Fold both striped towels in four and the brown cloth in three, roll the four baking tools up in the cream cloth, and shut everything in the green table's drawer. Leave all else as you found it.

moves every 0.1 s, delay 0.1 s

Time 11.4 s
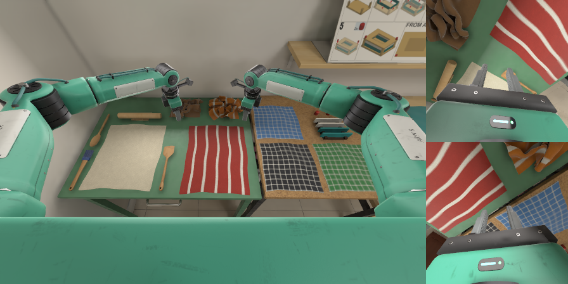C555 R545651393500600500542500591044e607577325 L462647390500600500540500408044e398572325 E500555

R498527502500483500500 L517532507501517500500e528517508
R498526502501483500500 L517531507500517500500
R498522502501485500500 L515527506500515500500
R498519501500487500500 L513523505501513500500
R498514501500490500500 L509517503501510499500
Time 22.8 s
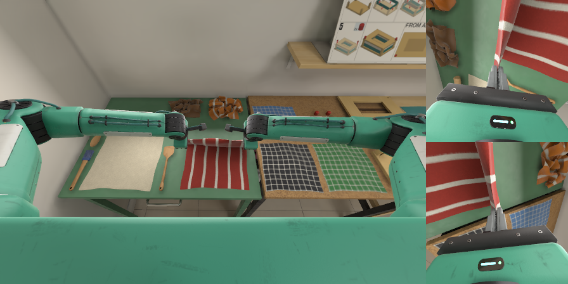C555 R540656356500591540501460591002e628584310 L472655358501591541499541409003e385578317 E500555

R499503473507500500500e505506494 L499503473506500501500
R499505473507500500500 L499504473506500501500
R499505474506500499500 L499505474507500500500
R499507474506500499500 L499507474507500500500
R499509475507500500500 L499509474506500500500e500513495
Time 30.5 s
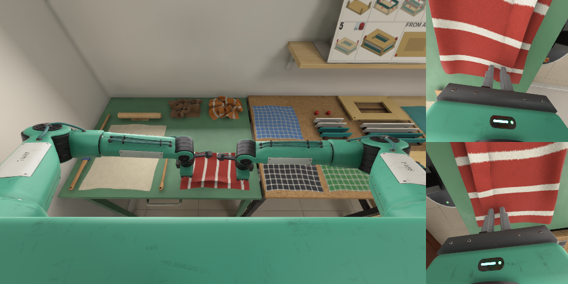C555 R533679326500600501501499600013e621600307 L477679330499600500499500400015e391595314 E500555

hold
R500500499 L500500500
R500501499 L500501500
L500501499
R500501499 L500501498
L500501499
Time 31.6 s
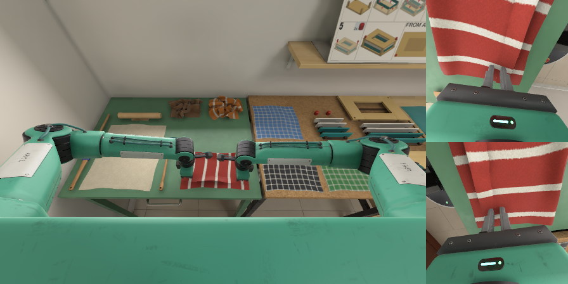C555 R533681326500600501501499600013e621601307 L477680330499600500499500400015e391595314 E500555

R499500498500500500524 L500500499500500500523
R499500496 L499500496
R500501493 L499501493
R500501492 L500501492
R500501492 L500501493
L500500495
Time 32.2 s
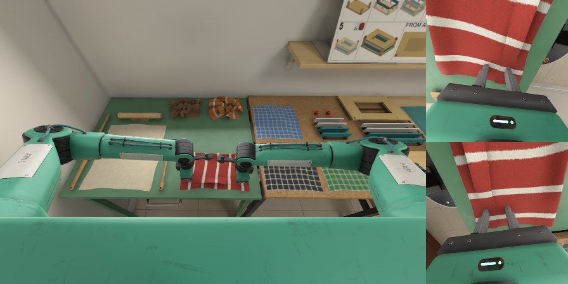C555 R533681324500600501501499600037e621602306 L477681328499600500499500400038e391596313 E500555

hold
hold
hold
R500497498 L500496499
R500493498 L500493499
L500494500
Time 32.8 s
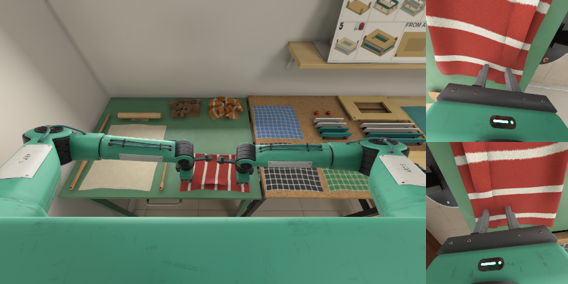C555 R533680323500600500501500600037e621601306 L477680327499600500499500400038e390596313 E500555

R501497500
hold
hold
R500499499500500500497 L499500499500500500497
R501500500 L499500499500500499500
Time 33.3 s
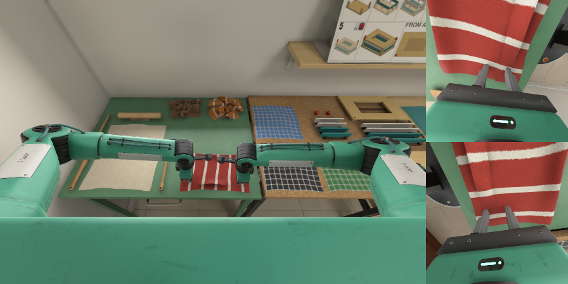C555 R533679323500600500501500600037e622601306 L477679327499600500499500400038e390595313 E500555

R501500500500500500497 L499500499501500499497
hold
R500499499500500500497 L500499499500500500497
L500499499
R500499499500500500497 L500499499500500500497
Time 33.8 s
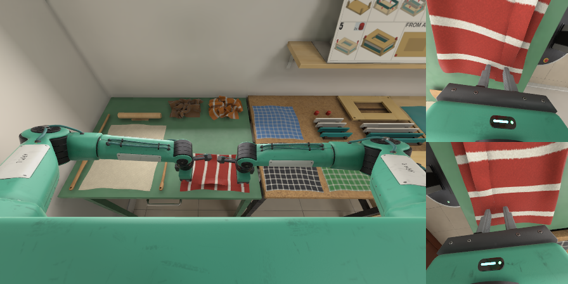C555 R533680323500600500501500600028e622601306 L477679327500600500499500400029e390596313 E500555

hold
R500499499500500499497 L500499499500500500497
hold
R500499499500500500497 L500499499500500500497
hold
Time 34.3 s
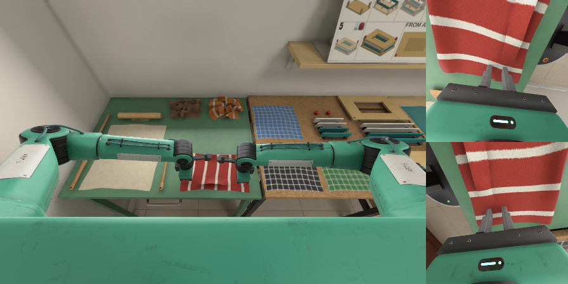C555 R533679323501600500501500600022e622601306 L477679327500600500499500400023e390596313 E500555

R500500499500500500497 L500500499500500500497
hold
R499501499 L500501499500500500497
R499501499 L500501499
R500502499 L500502499
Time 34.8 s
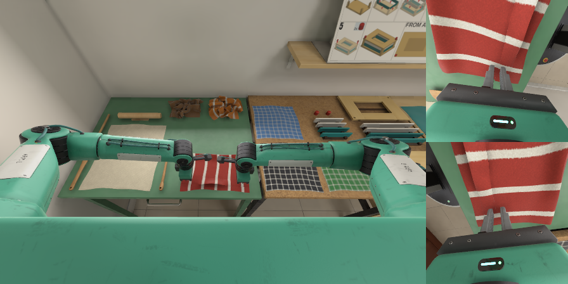C555 R533680323501600500501500600016e621601306 L477679327500600500499500400014e390596313 E500555

hold
R500501499500500500497 L500501499
R500501499 L500501500
R500502499 L500502499
hold
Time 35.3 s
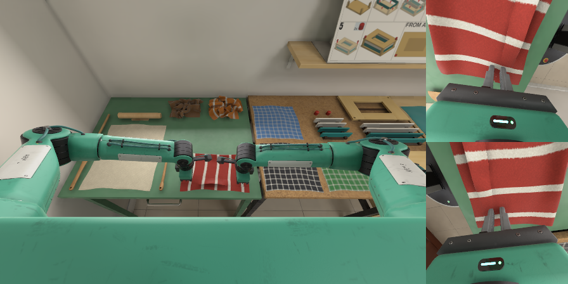C555 R533681323501600500501500600013e621602306 L477680327500600500499500400014e390596312 E500555

R500502499 L500502499
hold
R500501499 L500501499
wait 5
R500501498501500500524 L500501498500500500524
R500500495 L500501495
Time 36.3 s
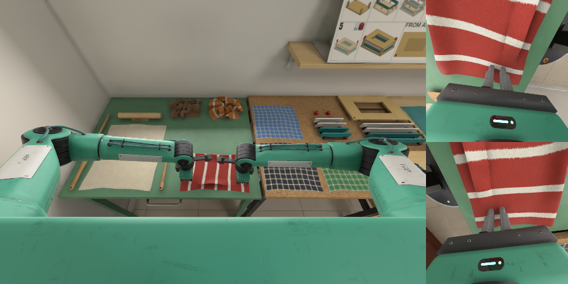C555 R533681323500600500501500600013e621602306 L477681327500600500499500400014e390596313 E500555

R500501492 L499501492
R500501491 L499501491
R500501493 L499501492
hold
hold
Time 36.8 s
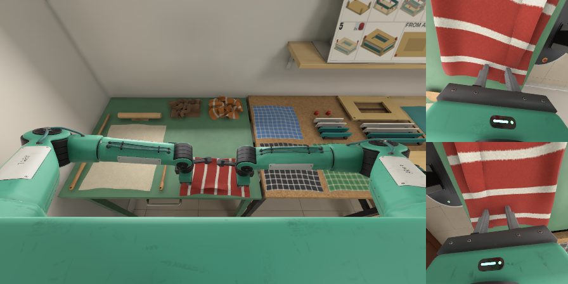C555 R533681321500600501501499600037e622602305 L477681324500600500499500400038e389597312 E500555

L500501499
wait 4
R500497499 L500497500
R501493501500501500500 L500493502
R500490506 L500490507
R500489510499500501500 L500489509501500500500
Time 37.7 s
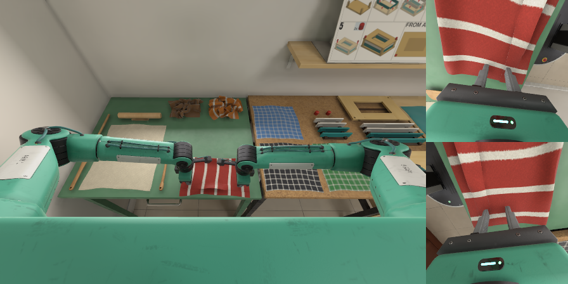C555 R533679322500600500502500600037e622601306 L477678325500600500499500400038e389596312 E500555

R500492507 L500492506
R500496502500500500500
hold
hold
R499499511500500500497 L502500509500500500497
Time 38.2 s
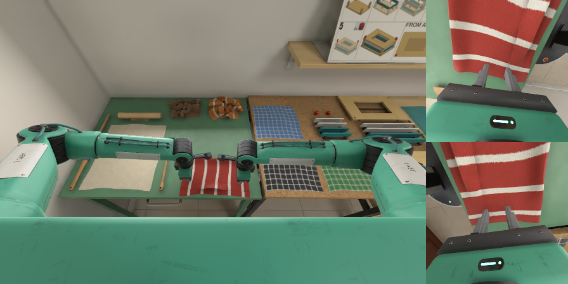C555 R533677324500600500501500600037e622600306 L477676327500600501499501400038e389595313 E500555

R497499522 L504500519
R497500528500500500497 L505500524500500500497
R497500527 L505500522
R498503522501500500497 L504503518500500500497
R499506515 L501506513
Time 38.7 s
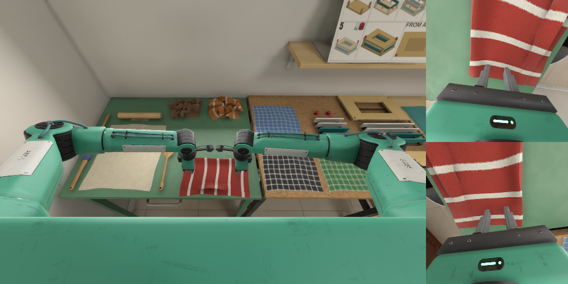C555 R532677336500600499501501600028e618599310 L479677338500600500499500400029e393594315 E500555

R499508509500500500497 L500508509501499500497
R500508504 L500507505
R500505501500500500497 L500504502501500500497
hold
R500499499501500500497 L500499499500500500497
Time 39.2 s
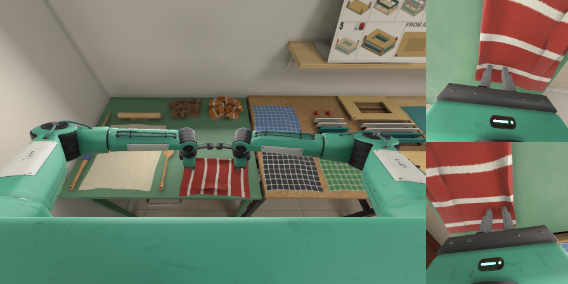C555 R532681339500600499501501600022e616600310 L479680341500600501499501400023e395596316 E500555

hold
R500500499500500500497 L500499499500500500497
hold
R500499500500500500497 L500499499500500500497
hold
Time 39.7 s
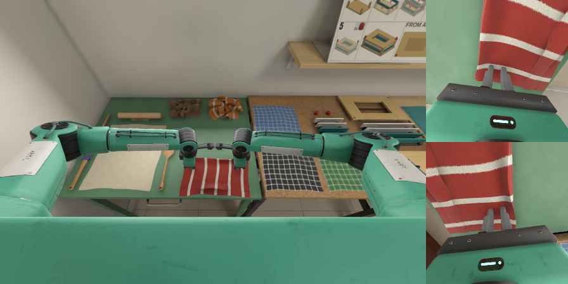C555 R532681339500600499501501600013e617601310 L479680341500600501499501400014e395596316 E500555

R500499499
R500500499 L500501499
R500501499
R500501499 L500502499
R500501499 L500502499500500500497
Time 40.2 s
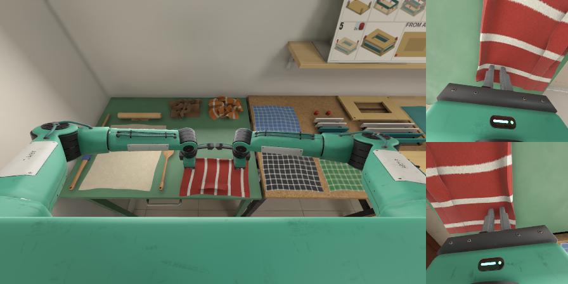C555 R532681339500600500501500600013e617601310 L479681341500600501499501400014e395596316 E500555

R500502499500500500497 L500501499500500500496
R500502499500500500508
R500501499
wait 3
L500502499500500500503
hold
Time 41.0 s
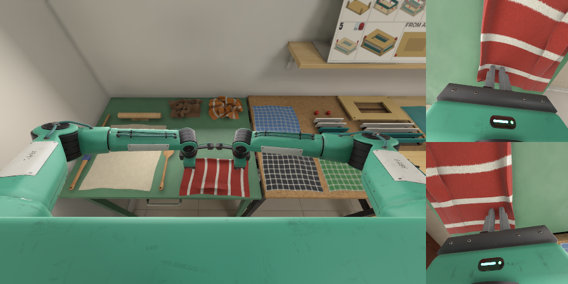C555 R532681340500600500501500600011e616601310 L479681341500600501499501400010e395596316 E500555

hold
L499501499500500499497
hold
L500502498500500500500
hold
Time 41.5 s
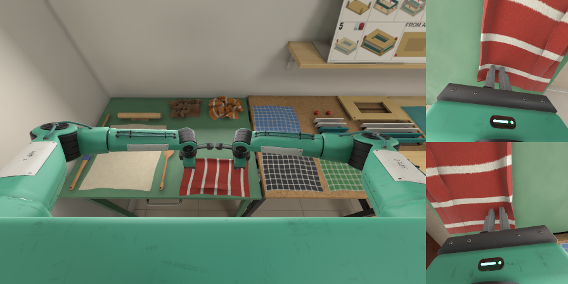C555 R532681340500600500501500600011e616601310 L479681341500600501499501400009e395596316 E500555

hold
hold
R500501497 L500501497500500500503
R500501494 L500501494
R500501490 L499501490
R500501486 L499501486
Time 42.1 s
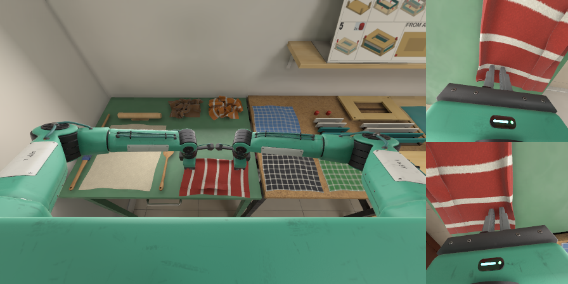C555 R531681338500600500501500600011e617601309 L479681339500600501499501400012e394596315 E500555

R500501482 L499502482
R500501480 L500501479
R500501477 L499501476499500500500
R500501475 L499502475
R500501474 L499502474
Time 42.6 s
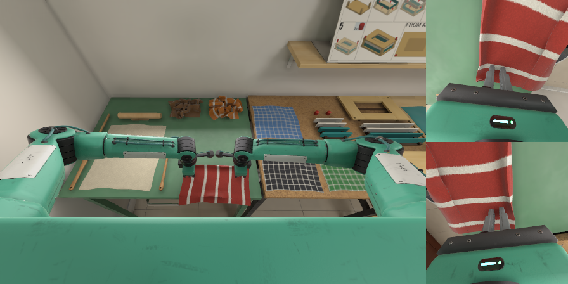C555 R531681328500600500501500600011e619603307 L479681329500600501499501400012e392598313 E500555

R500502474 L500502474
R500501474 L500502475
R500501474 L499502475
R500502476 L499502475
R500502478 L499502477
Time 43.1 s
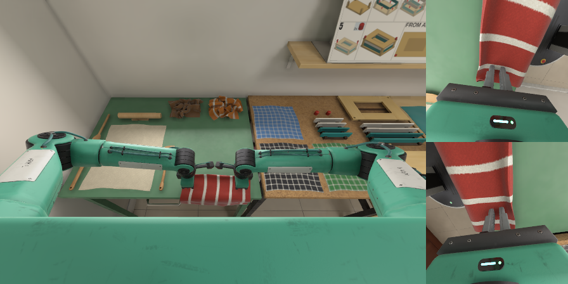C555 R531681316500600500501500600011e621605304 L479681317500600501499501400012e390601310 E500555

R500501483 L499502484
L499502491
hold
hold
R500501498
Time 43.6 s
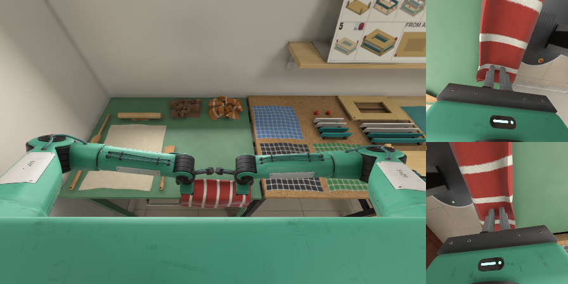C555 R531681312500600500501500600011e622606303 L479681313500600501499501400012e390602309 E500555

hold
hold
hold
hold
hold
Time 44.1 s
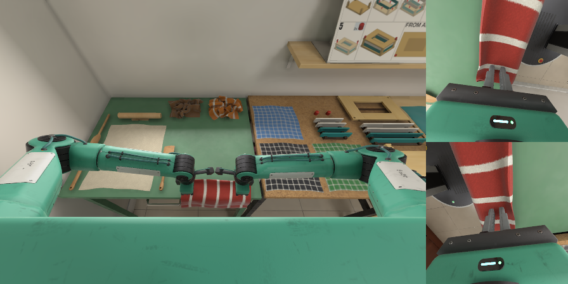C555 R531681312500600500501500600011e622606303 L479681313500600501499501400012e390602309 E500555

hold
hold
hold
hold
hold
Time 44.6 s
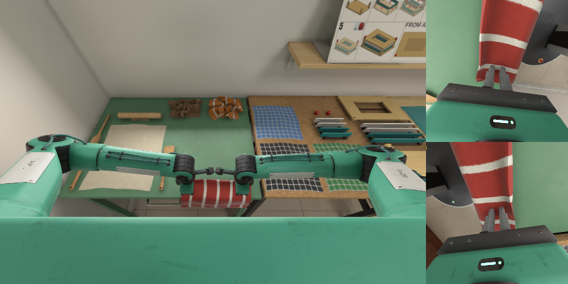C555 R531681312500600500501500600011e622606303 L479681313500600501499501400012e390602309 E500555

hold
hold
hold
hold
hold
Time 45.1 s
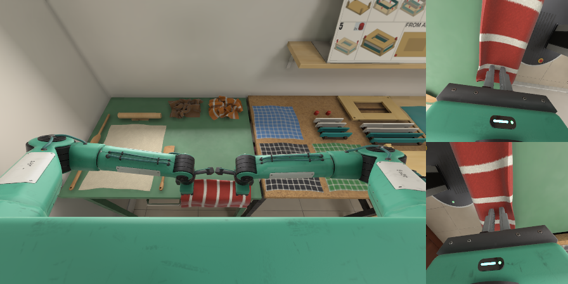C555 R531681312500600500501500600011e622606303 L479681313500600501499501400012e390602309 E500555

hold
hold
hold
R500502500 L499501500
R500501503 L499501503
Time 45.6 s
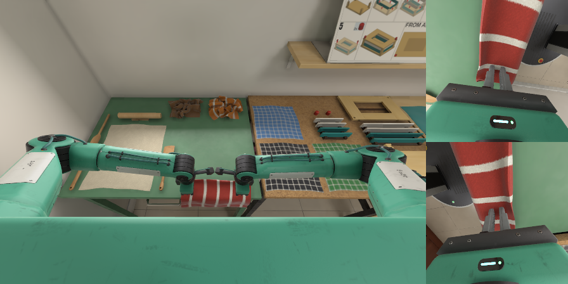C555 R531681312500600500501500600011e622606303 L479681313500600501499501400012e390602309 E500555

R500501507 L499502508
R500501512 L500502512
R501501516 L500501516
R501501520 L499501520
R500501523 L499501523
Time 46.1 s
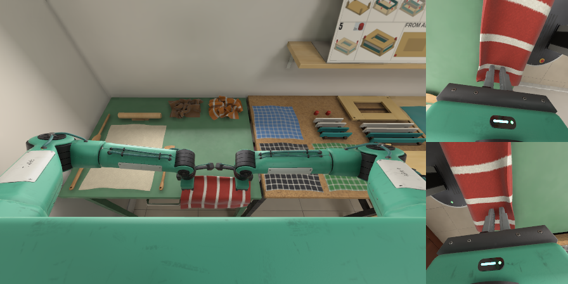C555 R531681318500600499501501600011e621605304 L479681319500600500499500400012e390601311 E500555

R500501524 L500501524
R500501525 L500501526
R501501526 L500501526
R501501527 L500501527
R500501526 L500501526
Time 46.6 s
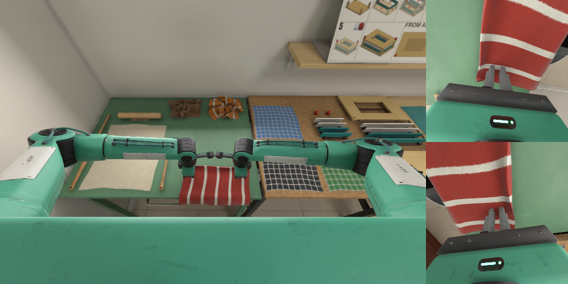C555 R532681331500600499501501600011e619603307 L479681332500600500499500400012e392599313 E500555

R500501526 L499501527
R500501526 L499501526
R501501526 L500501525
R501501524 L500501523
R501501519 L500501520
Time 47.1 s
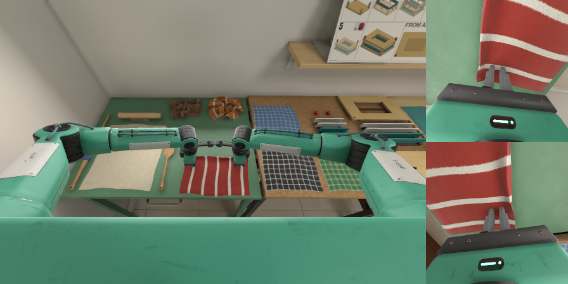C555 R532681344500600499501501600011e616602310 L480681345500600500499500400012e396597316 E500555

R500501516 L499501517
R500501513 L499501513
R500501510 L500501510
R500501506 L500501506
hold
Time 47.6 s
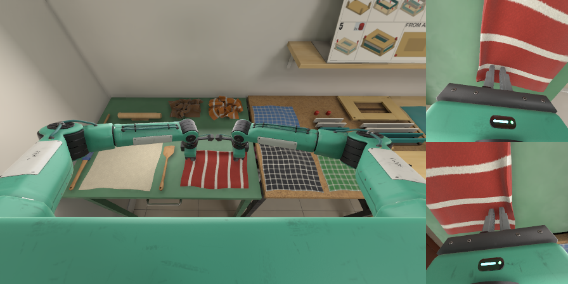C555 R532681351500600499501501600011e613601312 L480681353500600500499500400012e398597317 E500555

hold
R500500500500501500500 L499500500
R500496499501503500500 L499496500500502500500
R500491498501505500500 L499491500500505500500
R500483497501508500500 L500483499500509500500
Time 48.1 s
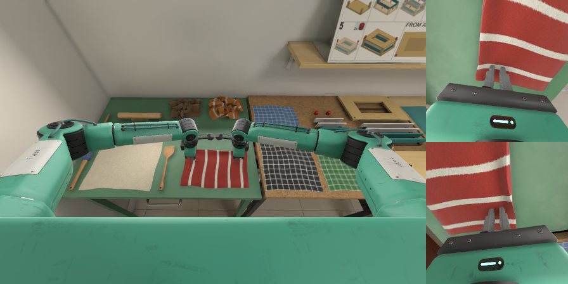C555 R532680351500600500504500600011e613601312 L479680353500600500497500400012e398596317 E500555

R500479496501510500500 L500479499499510500500
R500485497501507500500 L501484499499507500500
hold
hold
hold
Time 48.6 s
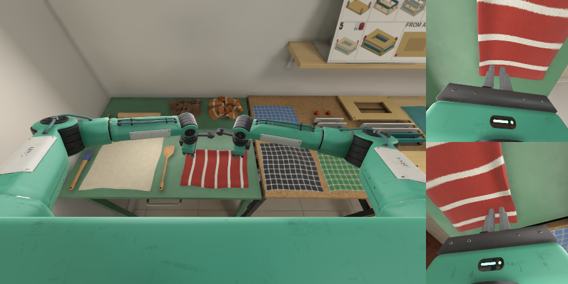C555 R532674350500600501515499599011e615599312 L479673353500600499486499401012e397593318 E500555

hold
R500492495500507500535 L500492499500507499534
R500486492501515500500 L500486499499515499500
R498488489502518500500 L501488500499518499500
R497494487502517501500 L503495500499518499500
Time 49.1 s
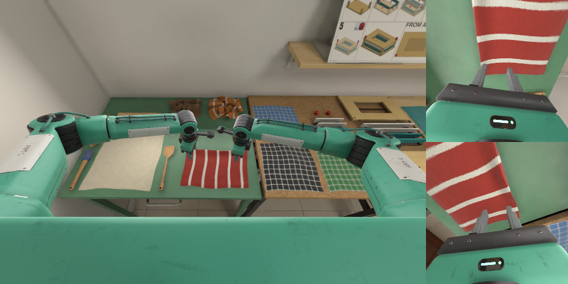C555 R531670348500600502531498595046e616600311 L480670353501600498469498405046e396590319 E500555

R495497484501517501500 L506499501499517499500
R493498481501518501500 L509499501499517499500e511494508
R490499478502518501500 L512499501498518499500e514495509
R489498477502517501500e496508497 L513498502498517499500
R488499475501517500500 L515499502499517499500
